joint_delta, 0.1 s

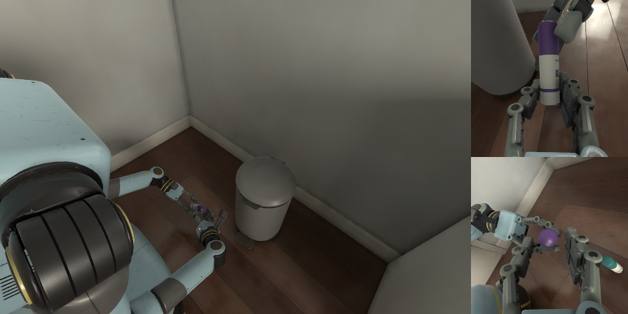R joints 8 -1 90 -104 60 -57, 433 -44 260, 41 84 -36, 54 -54 -65, 45. L joints 18 -5 76 -115 67 -118, 440 2 214, 22 -87 -44, -97 -14 -20, 19. Torso joints 16. Camera 190 -443 1079, 51 45 -73, 68 -73 2

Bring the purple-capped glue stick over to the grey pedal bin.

R485533527471442579500 L503500501500504503497
